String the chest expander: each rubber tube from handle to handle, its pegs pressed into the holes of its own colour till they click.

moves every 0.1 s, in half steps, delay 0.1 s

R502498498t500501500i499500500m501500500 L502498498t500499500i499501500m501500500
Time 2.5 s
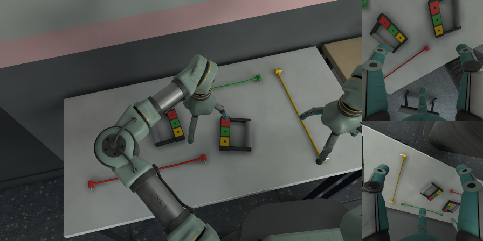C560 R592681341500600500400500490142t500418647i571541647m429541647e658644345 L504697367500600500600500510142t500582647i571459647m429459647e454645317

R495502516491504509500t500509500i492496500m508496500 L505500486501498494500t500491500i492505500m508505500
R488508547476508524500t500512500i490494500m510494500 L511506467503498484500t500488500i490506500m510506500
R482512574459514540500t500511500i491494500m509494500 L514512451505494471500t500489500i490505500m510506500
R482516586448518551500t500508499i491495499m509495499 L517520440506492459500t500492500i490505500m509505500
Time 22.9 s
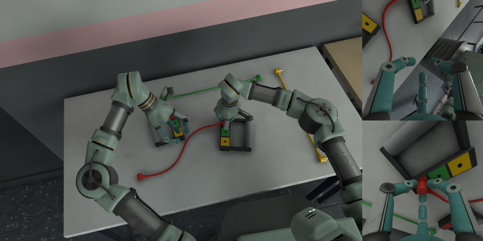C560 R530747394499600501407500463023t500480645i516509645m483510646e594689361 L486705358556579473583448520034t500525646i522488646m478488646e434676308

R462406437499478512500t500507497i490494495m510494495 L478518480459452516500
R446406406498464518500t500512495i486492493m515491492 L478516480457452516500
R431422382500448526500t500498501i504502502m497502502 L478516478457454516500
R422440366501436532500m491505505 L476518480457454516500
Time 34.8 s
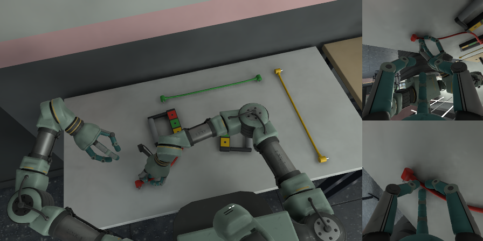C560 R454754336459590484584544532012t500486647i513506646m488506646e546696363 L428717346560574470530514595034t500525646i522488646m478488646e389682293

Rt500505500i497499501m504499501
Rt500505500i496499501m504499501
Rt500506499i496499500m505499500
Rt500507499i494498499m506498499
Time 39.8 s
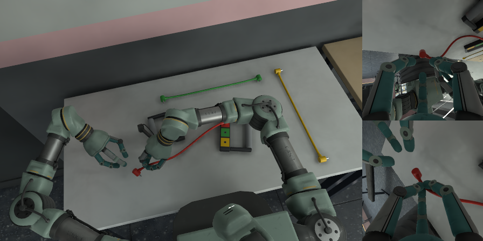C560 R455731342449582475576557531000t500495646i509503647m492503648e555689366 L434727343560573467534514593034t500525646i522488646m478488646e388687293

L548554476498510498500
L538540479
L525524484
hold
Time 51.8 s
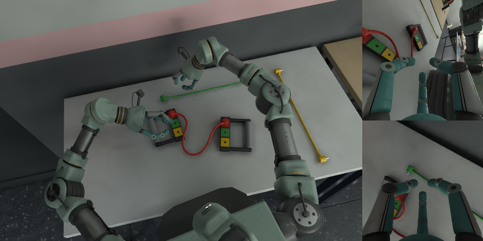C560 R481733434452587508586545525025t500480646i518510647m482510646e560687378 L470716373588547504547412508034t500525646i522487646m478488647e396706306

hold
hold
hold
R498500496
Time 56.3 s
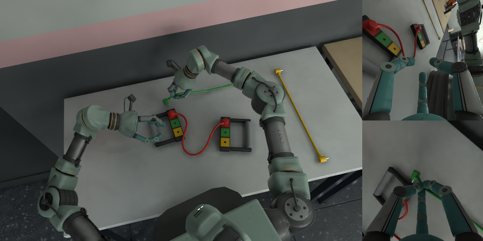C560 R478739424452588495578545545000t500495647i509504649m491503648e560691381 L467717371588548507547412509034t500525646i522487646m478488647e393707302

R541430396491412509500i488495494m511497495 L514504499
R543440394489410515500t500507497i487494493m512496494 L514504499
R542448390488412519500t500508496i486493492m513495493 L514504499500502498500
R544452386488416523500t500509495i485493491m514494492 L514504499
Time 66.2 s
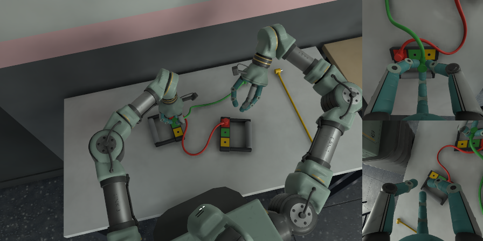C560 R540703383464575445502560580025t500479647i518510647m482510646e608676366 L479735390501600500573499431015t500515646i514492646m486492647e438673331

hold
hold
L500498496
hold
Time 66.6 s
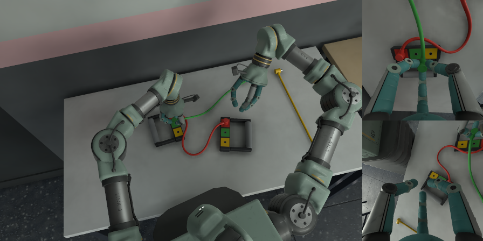C560 R540703383464575445502560580025t500479647i518510647m482510646e608676366 L478736390498600501571502430015t500515646i514492646m486492647e439673331

hold
R498498496
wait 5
L497510512500498500500
L496522526500496500500
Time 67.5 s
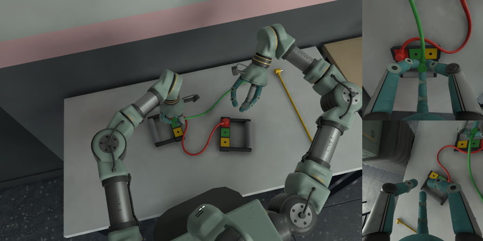C560 R540703383464575445502560580025t500479647i518510647m482510646e608676366 L478736390498600501571502430015t500515646i514492646m486492647e439673331

L497534530500494500500
L498536524
L499528512
L498520504
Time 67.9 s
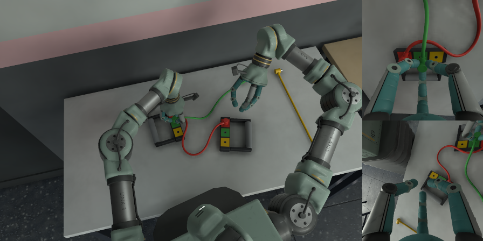C560 R540703383464575445502560580025t500479647i518510647m482510646e608676366 L478740394498600500573502432015t500515646i514492646m486492647e443677333

L498512498
L498510496
L500512496
L500516496
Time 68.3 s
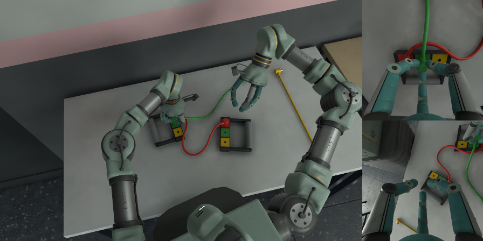C560 R540703383464575445502560580025t500479647i518510647m482510646e608676366 L478743395498600501573502432015t500515646i514492646m486492647e444679333

L502522496t500475485i469518474m533519473
L502528496t500472482i466520469m536521468
L500536496500500500500t500470479i463522465m539523464
L500536496t500468478i462522463m540523462
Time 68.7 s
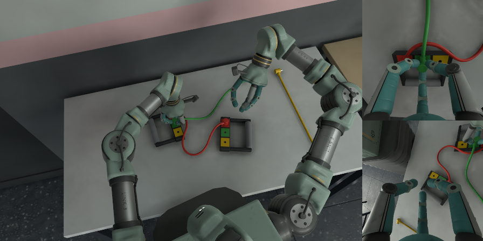C560 R540703383464575445502560580025t500479647i518510647m482510646e608676366 L478745395498600501573502432014t500515646i514492646m487492646e443680333

L500536496t500468477i462522464m540523462
hold
hold
hold
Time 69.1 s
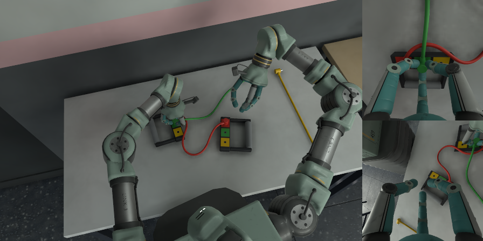C560 R540703383464575445502560580025t500479647i518510647m482510646e608676366 L478747395498600502573503432014t500514645i513492645m487492646e443681333

R470498505499516490500t500495500i504503500m496502500 L500512496t500483491i478513486m524514485
R443498509496534480500 L500502496500500500500t500500501i499500500m501500500
R421496511495550470500m496502500 L500500496t500501500i501500500m499500500
R415496512493560466500 Lt500502500i502499500m498499500
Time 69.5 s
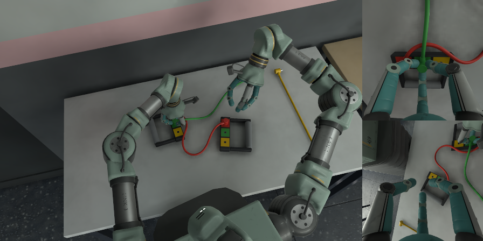C560 R535703384464577447513560579032t500475647i521512647m479512646e606676367 L478747395498600502573503432017t500516646i515491646m485491647e443681333

R420494507493566466500 Lt500503499i502499499m498499499
R424494505493568468500 L499496494t500505500i504497500m496497500
R430494504493570470500 L499490494t500507501i504497501m495497500
R432494504491572471500 L498480496t500501501i501500501m499500500
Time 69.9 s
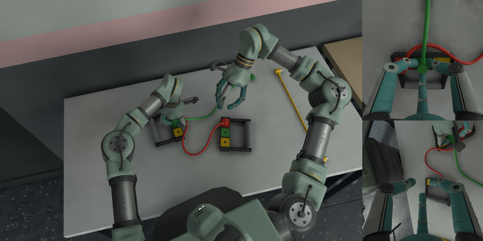C560 R523703386462582457549557566035t500475647i522513647m478513646e600675370 L478747395498600502573503432025t500520646i518490646m482489646e443681333

R436496506492572473500 L488454501502496498500i499501501m501501500
R438496505490574475500e465486511 L477428508504486496500
R438496505490574477500 L457414518511466491500
R440496503490574479500 L440416525517446486500
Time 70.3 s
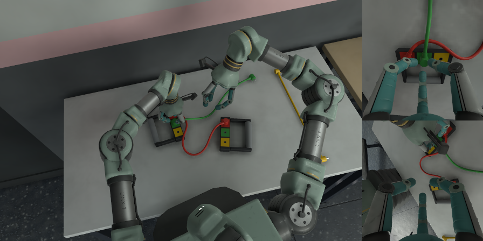C560 R513703388460586468577550539035t500475647i522513647m478513646e595674372 L476741396499600503576503435025t500520646i518490647m482489646e442678333

R440496503490574481500 L428432530520432480500
R438496503490574483500 L425448533520424476500
R438496505491576487500 L425462533520422472500
R438496505489576489500 L427472533519422470500
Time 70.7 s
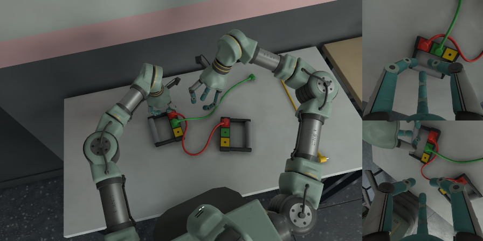C560 R504703389459589479590543503035t500475647i522513647m478513646e590671374 L466730401506599514594499465025t500520646i517490647m482490646e434674329

R440496505489576491500 L428480530517422468500e438532481
R438496505489576491500 L428486530515422467500
R434496506489578493500 L426492531513422463500
R430496506490578495500 L425496533512424459500
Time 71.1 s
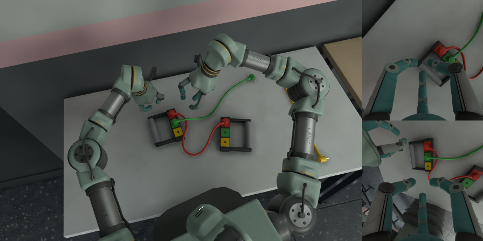C560 R495703391458590491586537465035t500475647i522513647m478513646e584670375 L455727407514595526599484505024t500520646i517490647m482490646e423677326

R426496507490578499500 L421504535510426457500
R422496507490576501500 L419512537510428455500
R418496507490572503500 L421528535506432457500
R418496509490564505500 L428540530506440459500
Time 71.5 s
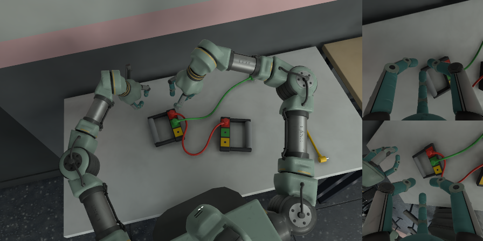C560 R483703393458591503565532431035t500475647i522513647m478513646e575668376 L444728414522589539583462541024t500520646i517490647m482490646e416683323

R436496506492546505500 L448536521504458472500
hold
hold
R498498498500504500500 L500500498
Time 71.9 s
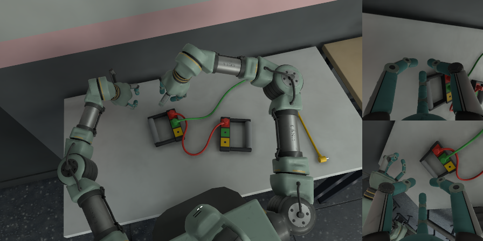C560 R474703395458590510546530417035t500475647i522513647m478513646e566667377 L435733418526585545565450557024t500520646i517490647m482490646e412691321

R502498498
hold
hold
B500493495
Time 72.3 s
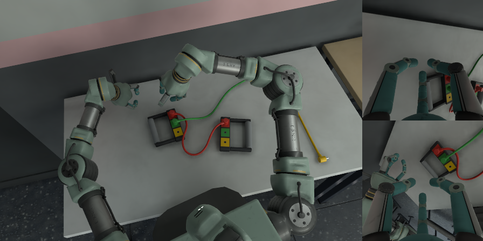C560 R474703395458590510545530416035t500475647i522513647m478513646e565667377 L435733418526585546565449557024t500520646i517490647m482490646e412691321

B499482485
B499468474
B498456465
B497446458
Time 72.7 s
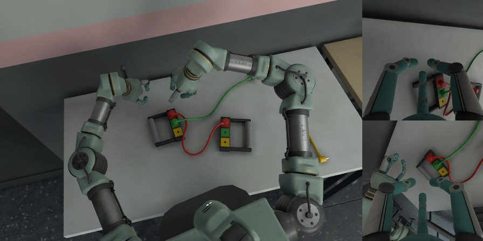C560 R487702399460591513541530414035t500475647i522513647m478513646e576667378 L451734425529585545567449553024t500520646i517490647m482490646e420691327

B496440452
B496437449
B495437448
B495439451
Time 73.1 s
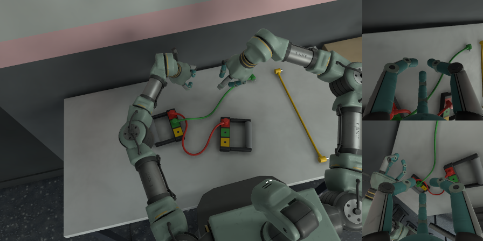C560 R533703411461590518529530409035t500475647i522513647m478513646e614667377 L500734441534585540575450543024t500520646i517490647m482490646e453691347

B496445455
B497453462
B498463470
B499475480
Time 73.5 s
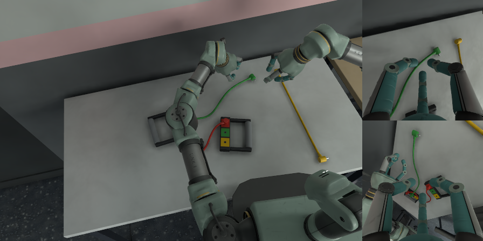C560 R574703415463590522517530406035t500475647i522513647m478513646e651667370 L545733448539585535580450534024t500520646i517490647m482490646e487691362

B500489491
hold
hold
L516526499 B500500500
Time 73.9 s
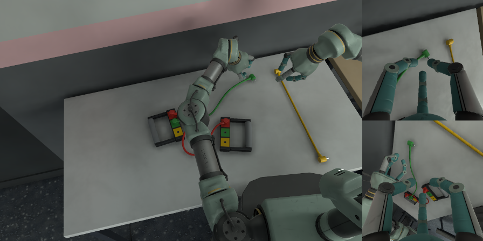C560 R580703415464590523515530406035t500475647i522513647m478513646e660667368 L552734449540585534580449532024t500520646i517490647m482490646e497691366

L542552502
L556580503500502500500
L551590506
L534586503
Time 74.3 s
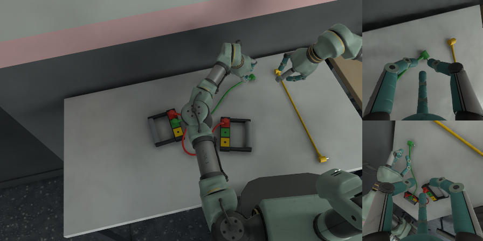C560 R581703415464590523515530406035t500475647i522513647m478513646e661667368 L558742450540585534580449532024t500520646i517490647m482490646e501695367

L520570500t500498500i499501500m502501500
L510548497t500497499i495503498m504502499
L506530495t500497500i497502500m502501500
L504516496t500496500i496502500m504502500
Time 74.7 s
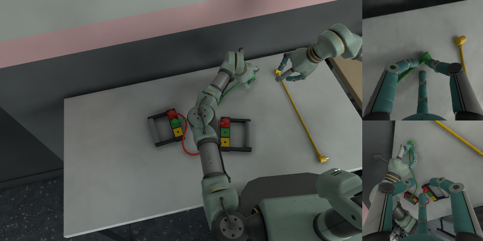C560 R581703415464590523515530406035t500475647i522513647m478513646e661667368 L561752451541585534580449531020t500518646i515492646m484491646e506702367

Lt500501501i497502501
Lt500501500i496502500m504502500
Li495503500m504502501
Li495503500m504502501
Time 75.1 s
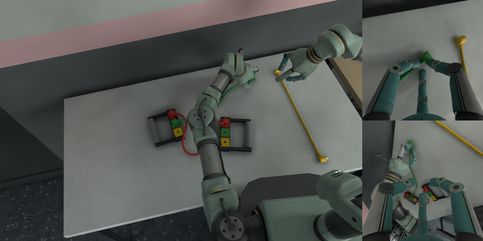C560 R581702415464590524515530406035t500475647i522513647m478513646e661667368 L561753451541584535580448531017t500521647i513493647m487493646e506703367

Lt500499500i495503500m504503500
Lt500499500i499501499m505503499
Lm506503500
Lm505503500
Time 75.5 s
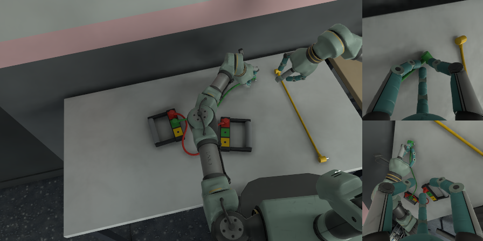C560 R581702415464590523515530406035t500475647i522513647m478513646e661667368 L561753451541584535580448531013t500522647i511494648m492496647e506703367

Lm505503500
Lm505503500
Lt500495499i495503498m505503497
Lt500492497i491505495m507504494
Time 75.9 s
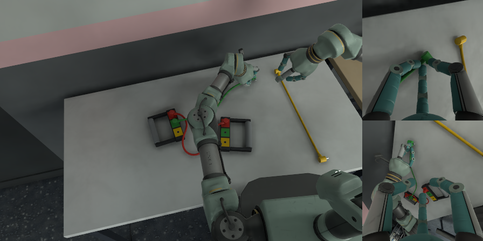C560 R581702415464590523515530406035t500475647i522513647m478513646e661667368 L561753451541584535580448531010t500522647i511494647m497498648e506703367

Li491505496m507504494
R504502502 L502506496
R508506501 L502498496498502502500
R510510503 L501478492500504502500
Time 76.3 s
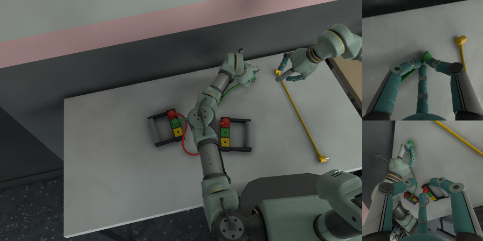C560 R581703415464590523515530406035t500475647i522513647m478513646e661667368 L561753451541584535580448531008t500521647i510494647m497498646e506703367

R512512505 L503454488500510500500
R510512505500502500500 L504420476504532496500
R510512503 L502394460507554491500t500497499i492503495m508502496
R506512501 L500402454511562489500t500499502i496501500m502499501
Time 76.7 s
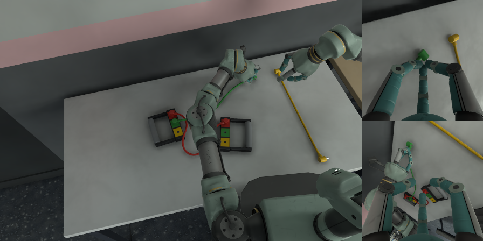C560 R583705416464590523514530406035t500475647i522513647m478513646e662668368 L562746450545584531582448524002t500515645i509496646m498501645e505700367

L499432464
Lt500498501m499497501
Lt500495500i494502499
Lt500495500
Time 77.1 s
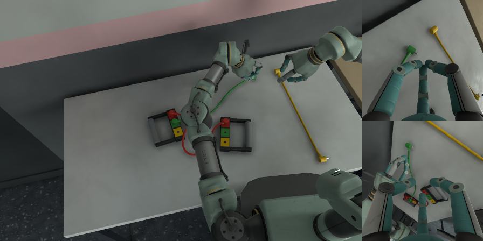C560 R583706417464590524514530406035t500475647i522513647m478513646e663670368 L562736445554581523583444502002t500514647i509496648m496500647e501695366

Lt500495500
Lt500494499
R500496496 L494498501500494500500t500502499i504498498m494495499
R497490492500498502500 L481500516496474500500t500511499i511494498m488492499
